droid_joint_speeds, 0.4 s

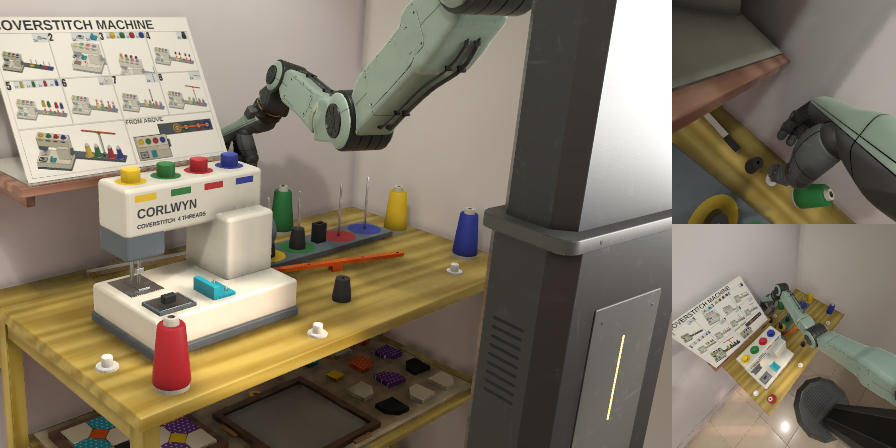R joints 13 46 53 18 -68 -31, 833 -102 161, -2 -1 -100, 96 27 -2, 45, tips 19 24 149, 31 88 150, 8 89 150, -13 48 80. Torso joints 675. Base. Camera -598 759 615, 74 -60 -31, -61 -79 6

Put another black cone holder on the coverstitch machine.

[-0.01, 0.07, -0.14, 0.03, 0.04, -0.08, 0.61, 0.000, 0.000, 0.000, 0.000, 0.000, 0.000, 0.000, 0.000, 0.000, 0.000, 0.000, 0.000, 0.000, 0.000, 0.000, 0.000]
